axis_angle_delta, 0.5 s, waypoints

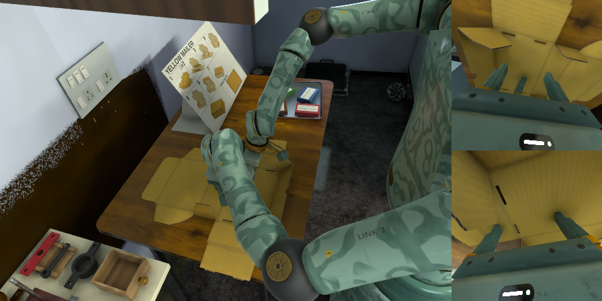R 519 -60 16, 21 0 -98, -1 100 0, 109. L 511 84 85, 1 -17 -99, 100 2 1, 75. Base. Camera 295 527 730, 32 -64 -70, -93 -33 -13

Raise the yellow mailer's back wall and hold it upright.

right position: 0.0 0.0 -1.4; rotation: -0.56 0.29 0.77 0.6; gripper: 11.0
left position: 7.1 4.5 -2.7; rotation: 1.00 0.05 0.00 9.7; gripper: 11.0
base: 0.0 0.0 0.0
